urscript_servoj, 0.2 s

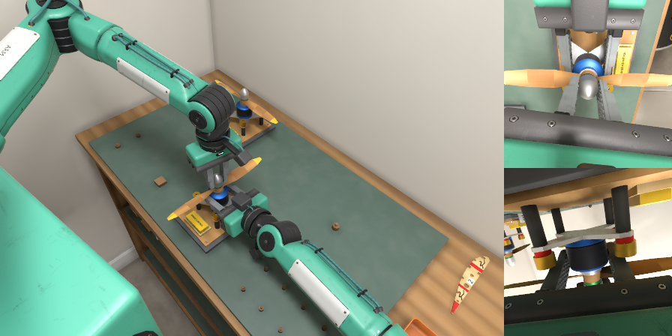R joints 52 38 -83 113 89 -9 146, 481 70 96, 17 96 -20, -98 18 0, 50. L joints 100 29 -105 116 94 -78 155, 481 71 147, 0 0 -100, -94 33 0, 25. Torso joints 679. Base. Camera 109 -305 769, 54 40 -74, 61 -79 1
servoj([0.8989, 0.6647, -1.4504, 1.9792, 1.5506, -0.1589, 2.5494]) # right
rq_move(140) # right
servoj([1.7465, 0.5099, -1.8272, 2.0162, 1.6373, -1.3557, 2.7116]) # left
rq_move(198) # left
set_torso([0.679])
set_base([0.000, 0.000, 0.0000])

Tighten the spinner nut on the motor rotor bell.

servoj([0.8994, 0.6651, -1.4504, 1.9794, 1.5510, -0.1593, 2.5482]) # right
rq_move(162) # right
servoj([1.7465, 0.5098, -1.8261, 2.0192, 1.6333, -1.3545, 2.4237]) # left
rq_move(254) # left
set_base([0.000, 0.000, -0.0001])
